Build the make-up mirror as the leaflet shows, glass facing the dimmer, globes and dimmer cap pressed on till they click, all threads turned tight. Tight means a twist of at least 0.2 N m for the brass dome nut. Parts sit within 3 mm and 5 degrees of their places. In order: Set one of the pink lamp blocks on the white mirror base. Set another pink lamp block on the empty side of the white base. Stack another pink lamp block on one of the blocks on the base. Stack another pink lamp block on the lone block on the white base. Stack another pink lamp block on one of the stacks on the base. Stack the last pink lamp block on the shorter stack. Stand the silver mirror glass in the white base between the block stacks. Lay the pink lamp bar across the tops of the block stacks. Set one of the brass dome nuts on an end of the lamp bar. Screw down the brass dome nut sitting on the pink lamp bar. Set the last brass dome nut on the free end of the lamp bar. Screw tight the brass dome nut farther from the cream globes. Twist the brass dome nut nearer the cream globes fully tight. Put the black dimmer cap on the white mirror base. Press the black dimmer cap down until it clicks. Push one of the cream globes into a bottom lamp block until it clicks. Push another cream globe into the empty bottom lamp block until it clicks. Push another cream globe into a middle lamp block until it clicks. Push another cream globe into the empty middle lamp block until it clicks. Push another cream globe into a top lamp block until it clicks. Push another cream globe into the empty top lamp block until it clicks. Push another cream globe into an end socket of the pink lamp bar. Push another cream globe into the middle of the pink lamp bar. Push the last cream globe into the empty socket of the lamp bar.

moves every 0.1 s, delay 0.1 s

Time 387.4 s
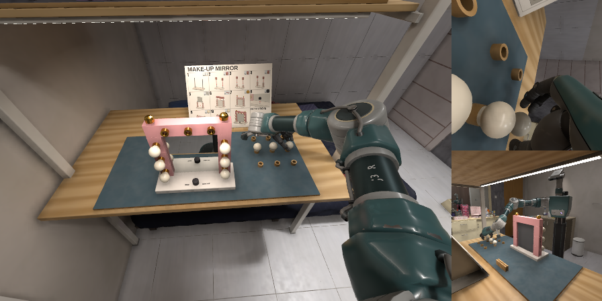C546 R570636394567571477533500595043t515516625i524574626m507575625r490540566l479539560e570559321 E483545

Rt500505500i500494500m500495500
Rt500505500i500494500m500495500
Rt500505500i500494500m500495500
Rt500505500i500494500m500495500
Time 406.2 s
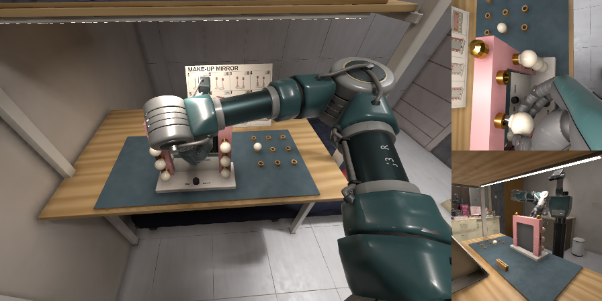C546 R476585344451550571571571500026t514523624i524564625m506564625r490543556l478542551e558540323 E483545

R501499493
R500499492
hold
hold
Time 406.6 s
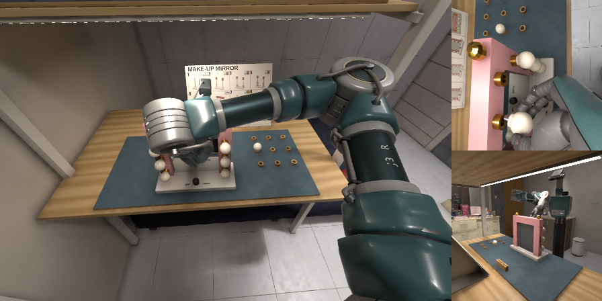C546 R477585342451550571571571499026t516523624i524565625m506564625r490543556l478542551e557539323 E483545

hold
Rt501509498i499496499m500497499
hold
hold
R500500499501498500500
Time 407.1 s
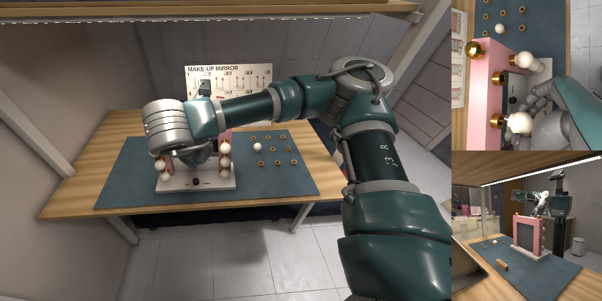C546 R477585341451550571571571500027t516523624i524565625m506564625r490543556l478542551e557539323 E483545

R500500499502495500500
R500500499503494500500
R500500500504493500500
R499500501504493500500
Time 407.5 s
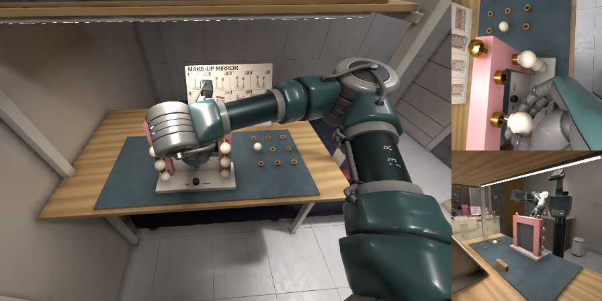C546 R477585341447548570571571505027t516523624i524565625m506564625r490543556l478542551e559540323 E483545

R500500501503495500500
R499500502
R499499503501499500500
R499499503
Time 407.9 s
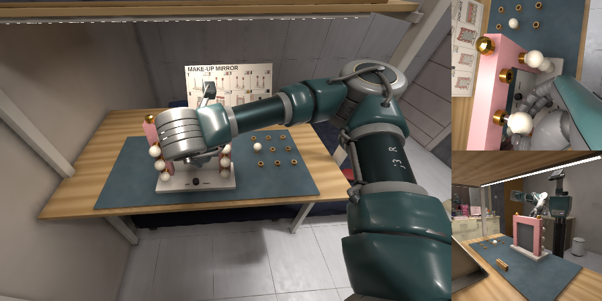C546 R476585343442545568570570513027t516523624i524565625m506564625r490543556l478542551e562540322 E483545

R499499502
hold
hold
hold
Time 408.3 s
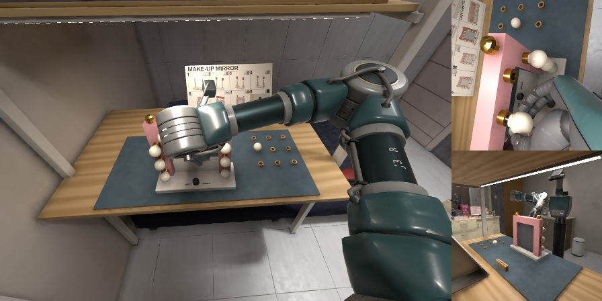C546 R476585344442545568570570514027t516523624i524565625m506564625r490543556l478542551e562540322 E483545

R500500500t500509498
R500500502
R499500503
R499499502
R499499502
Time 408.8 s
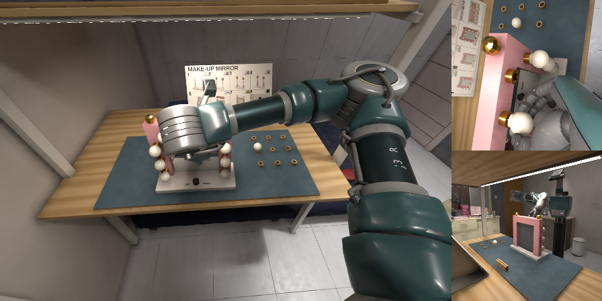C546 R476585345442545568570570514027t515523624i524565625m506565625r490543556l478542551e563541322 E483545

R499499502
R499499502
Rt500511498i499495499
Rt500512498i499494499m500496499
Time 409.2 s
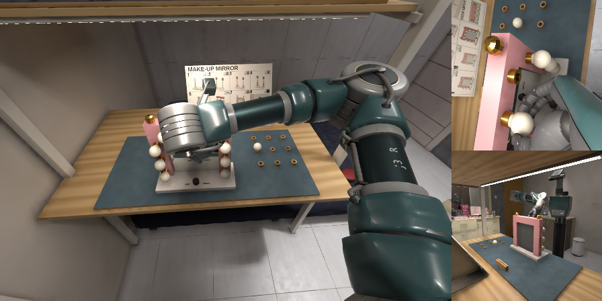C546 R476585346442545567570570514027t515523624i524565625m506564625r490543556l478542551e563541322 E483545

R499500499t500513497i499494498m500495498
R500500497
R500500496
R500500495
hold
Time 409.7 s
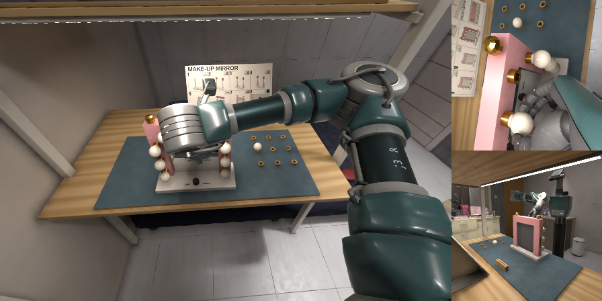C546 R476585345442545568570570514026t515523624i524565625m506564625r490543556l478542551e563541322 E483545

hold
R499499497t500510498i499495499m500497499
R499499498t500503500i500498500m500499500
Rt500499500i500501500m500501500
R500500498t500498500i500501500m500501500
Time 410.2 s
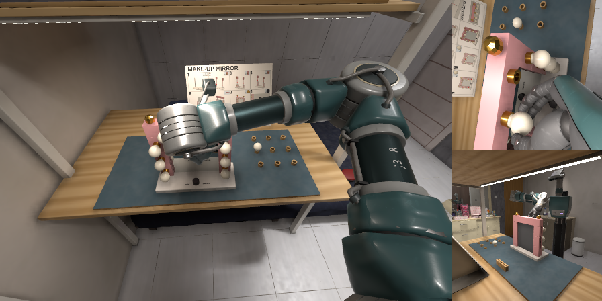C546 R476585345442545568570570514028t516523624i524566625m506565625r490543556l478542551e562541322 E483545

R500500498t500498500i500502500m500502500
R500499496t500498500i500502500m500502500
R502497491t500495500i500507500m500507500r500499501l500499501
R507496484499501501500t500490500i500512500m500514500r500499502l500500503
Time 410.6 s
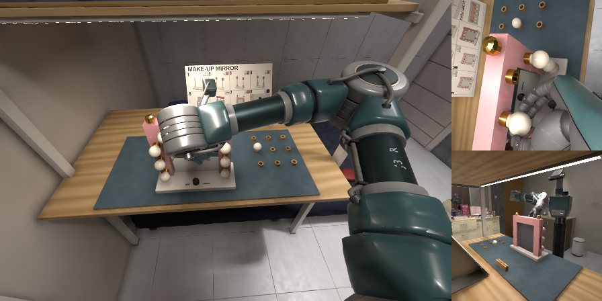C546 R476585345442545568570570514032t515520624i524568625m506567625r490543556l478542551e563541322 E483545

R517498477497504505500t500489500i500514500m500515500r500498506l500499503
R528502475493508510500t500493500m500511500r500499504l501498506e532506491
R539509483488514517500r500498506e550515483
R545516495484520523500i500502500r500499505l500500503e562521473
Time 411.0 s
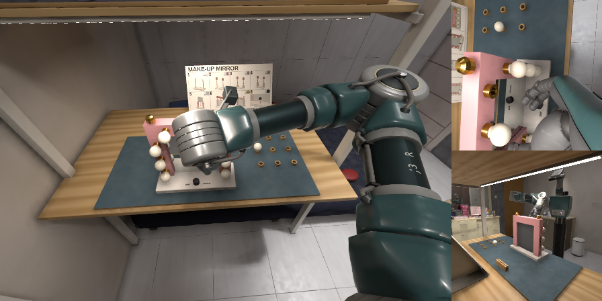C546 R486586336443544569563578503057t515510624i524582625m506583625r490541561l478540556e570542320 E483545

R546520505482523525500l500500502
R543519511482523525500
R539519518482523524500r500500501
R537519524482523523500l501500501
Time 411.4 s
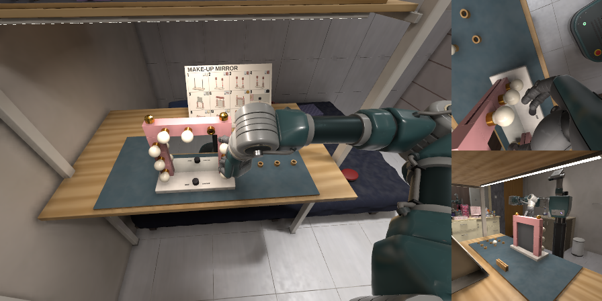C546 R504593340451544576526590465059t515510624i524584625m506583625r490540565l478539559e595551307 E483545

R534519531481523523500
R530518535480523522500
R526519539478523522500
R523520541478522522500
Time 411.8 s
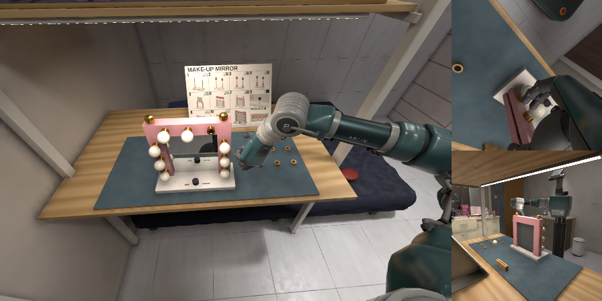C546 R518602354462552576482577439059t515510624i524584625m506583625r490540566l479540559e608556294 E483545

R522520542478520523500
R522520542478519523500
R524519542478520524500
R525519542479520524500e489512512
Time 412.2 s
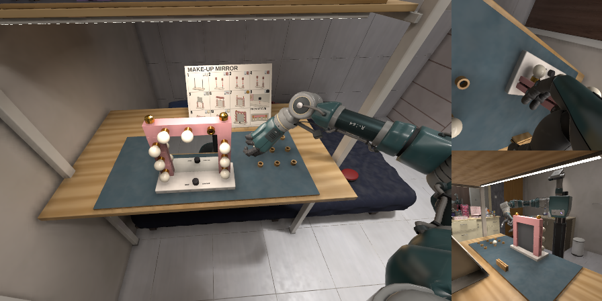C546 R528611372465565568441541430059t515510624i524584625m506583625r490540566l479540559e607560294 E483545

R524522537482518521500
R520524530485514517500
R513522518491509511500
R506518508496505506500
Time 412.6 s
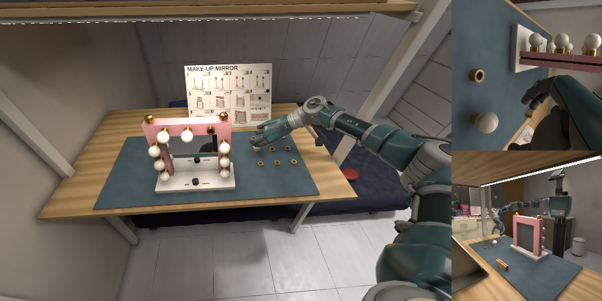C546 R538621386460571559419504441059t515510624i524584625m506583625r490540566l479540559e602566299 E483545

R502510501
hold
R499500499
hold
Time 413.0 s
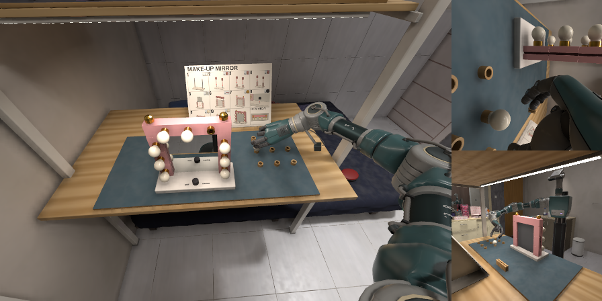C546 R539625388460570559418500443059t515510624i524584625m506583625r490540566l479540559e600569300 E483545

hold
hold
R497509500t500503500i500497500m500497500
R495519502499501500500t500505500i500495500m500495500
R494524504t500505500m500495500
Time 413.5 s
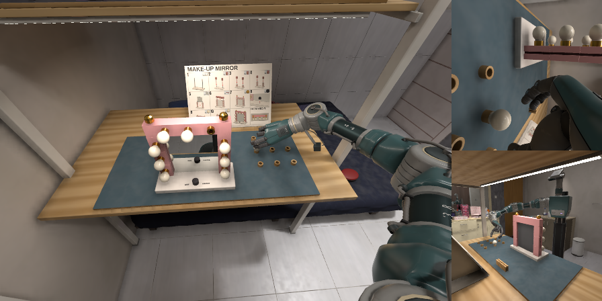C546 R538628388460570559418500443056t515511624i524582626m506582625r490540566l479540559e598571302 E483545

R495520505500500500500t500505500i500495500m500495500
R497513503t500504500i500495500m500495500
R498507500t499504500i500495500m500495500
Rt499504500i500495500m500495500
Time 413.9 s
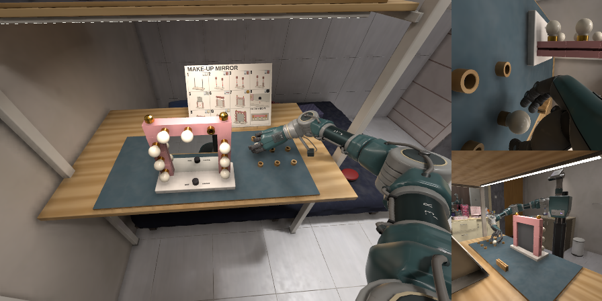C546 R537635390460571558418500443044t516516624i524576626m506576625r490540566l479540559e595574304 E483545

Rt500504500i500494500m500495500
Rt500504500i500494500m500495500
Rt500504500i500494500m500495500
Rt500504500i500494500m500495500
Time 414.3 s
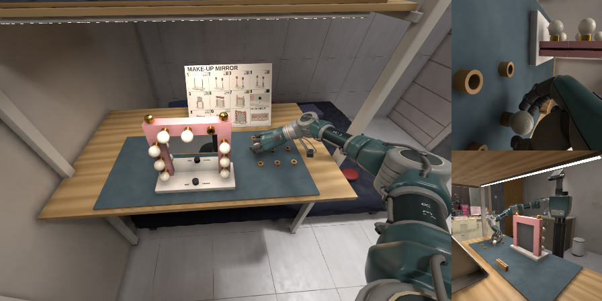C546 R537636390460571558418500443035t515520624i524570626m506570625r490540566l479540559e595574304 E483545

Rt500504500i500494500m500495500
Rt500500499i500499500m500495500
Rt500503499i499498499m500499499
Rt501509498i499496498m500498498r500500499l500500499
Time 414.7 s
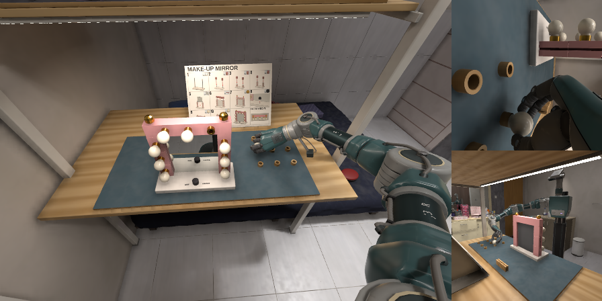C546 R537635390460571558418500443029t515522625i524566626m506566626r490540566l479540559e595574304 E483545

R500499499t501513498i499493498m500496498r500500497l500500497
R500494498t501510499i499495499m500497499
R499488498r500500497
R499480498t500509498i499494499r500500497l501501498
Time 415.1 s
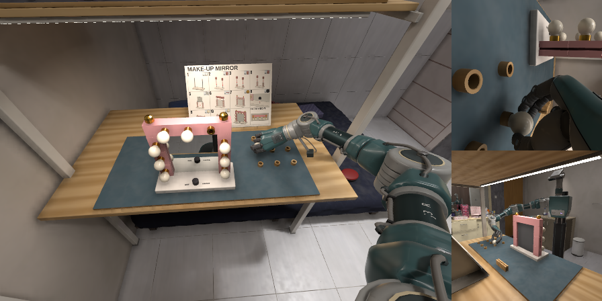C546 R537634390460571558418500443027t515524624i524566625m506565625r490540563l479540557e596573303 E483545

R498474496499497498500l501501498
R494468491496489494500
R488466485493481489500r500500497l500500498
R486470481493476485500
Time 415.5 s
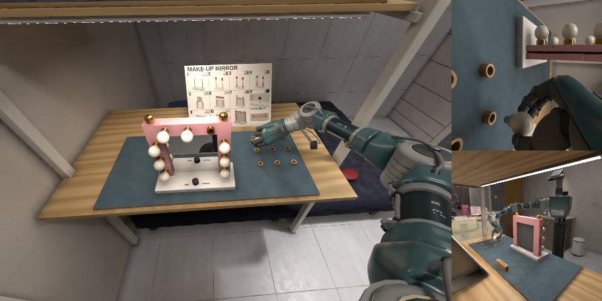C546 R535623388458575552424502435027t515523624i524565626m506565625r490540561l479541555e594567306 E483545

R486476479494475482500t501511498m500496499l500500498
R487480477495475482500t501512497i499493498m500495498r500501498l500501498
R486481476496475481500t501513497
R486482475498475481500
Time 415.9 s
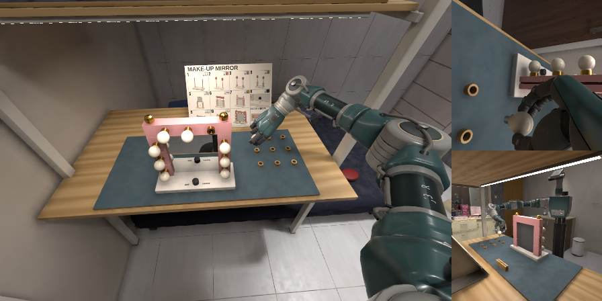C546 R531615379462586534449511415027t515524624i524565626m506565625r490540558l479541552e588562311 E483545

R486481475500475481500r499501499l500501499e481480512
R487481473502475481500e484479509
R487481472504475482500
R488481472506475482500r500502499
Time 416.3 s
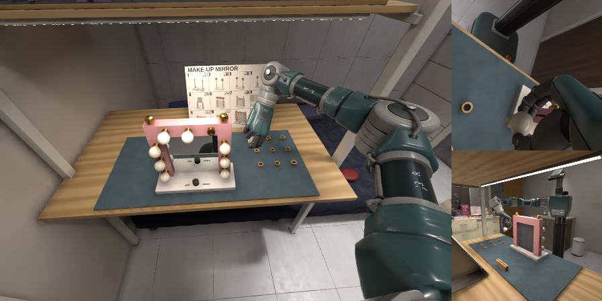C546 R526609369477595523487520403026t515524624i524565626m506565625r490541557l478542551e581554316 E483545

R489480472508476483500
R490481471510476484500
R491482471511476486500e497475498
R490482472513475487500e496467496
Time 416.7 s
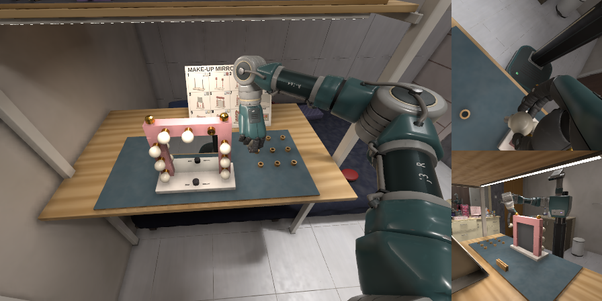C546 R523601357492595529527530408026t515524624i524565626m506565625r490543556l478542551e579547317 E483545

R489483472514475488500e496468495
R486485473515476490500e494475496
R484486475515476492500e493473495
R480487477516476493500e490475496
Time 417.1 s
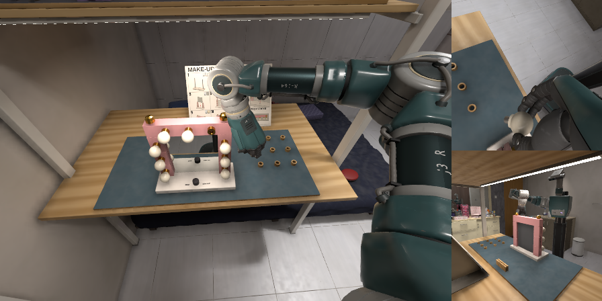C546 R518593347494589546562539432026t515524624i524565626m506565625r490543556l478542551e577534315 E483545

R475488479517475495500e487479498
R469490482517475497500e484487502
R465491486517476499500e482490504
R465493492515478501500e483494504
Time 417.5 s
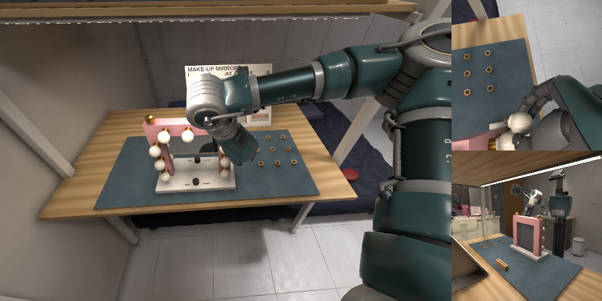C546 R508588339481576562584546470026t515524624i524565626m506565625r490543556l478542551e572525314 E483545

R468494498513481502500e486495503
R478496504509487501500
R487498508505493501500
R494499507502497501500
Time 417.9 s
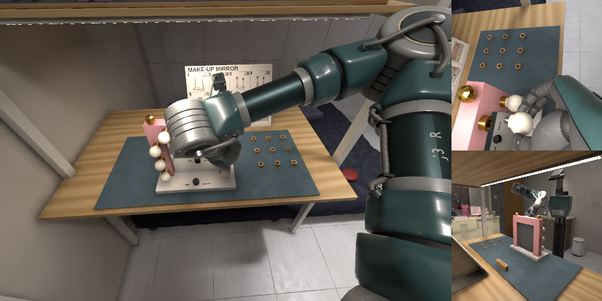C546 R494585339462563568587549503026t515524624i524565626m506565625r490543556l478542551e565522316 E483545

hold
hold
hold
hold
R499500501502500500500
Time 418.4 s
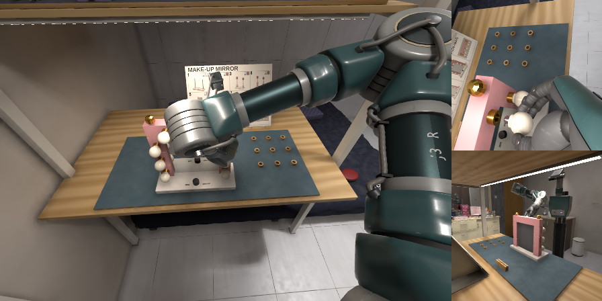C546 R493585341460562568586550505026t515524624i524565626m506565625r490543556l478542551e565523316 E483545

R499500504504500500500
R499501505505500500500
R499501505504500500500t502513498i499492498m500496499
R499501505
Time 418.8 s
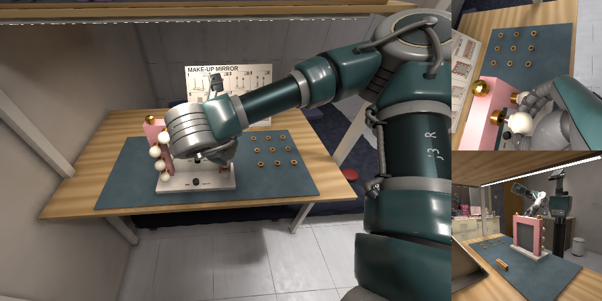C546 R493586343460558571586550508026t515524624i524565626m506565625r490543556l478542551e564523316 E483545

R499500504501500500500
R499499503
R499499502
hold
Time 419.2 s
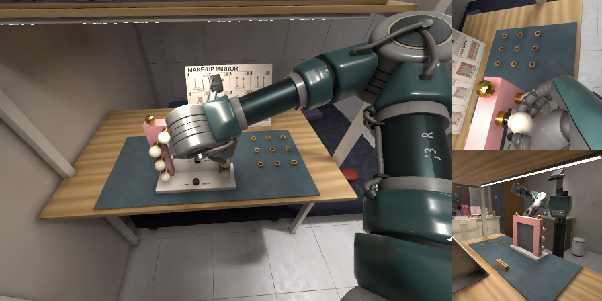C546 R493586345460557571586550509026t515524625i524565626m506565625r490543556l478542551e564524316 E483545

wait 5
R500500499
hold
hold
R500500500
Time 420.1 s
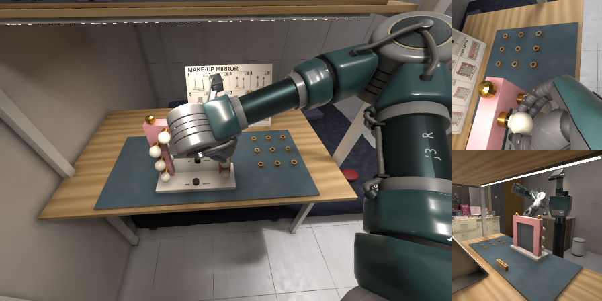C546 R493586345460557571586550509026t515524625i524565626m506565625r490543556l478542551e565524316 E483545

R500500501
R499500502
R499500503
R499500503
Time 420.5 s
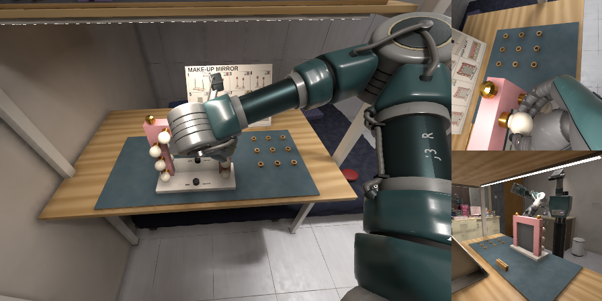C546 R493586347460557571586550509026t514524625i524565626m506565625r490543556l478542551e565524317 E483545

R499500503
R499500503
hold
R499501501t504514497i499493498
